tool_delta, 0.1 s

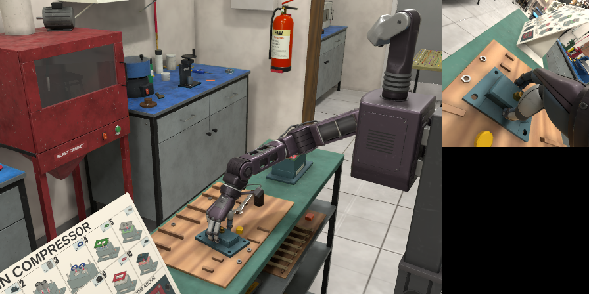R 4 743 1082, 1 100 1, -66 1 -75, 44, tips 13 12 104, 20 68 105, 6 68 105, -8 34 55, -18 33 49. Base. Camera 775, 0 39 92, 100 0 0

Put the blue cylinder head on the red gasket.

R500500500500500500483t505544483i498475494m499477493r500500497l501501497 B500500500
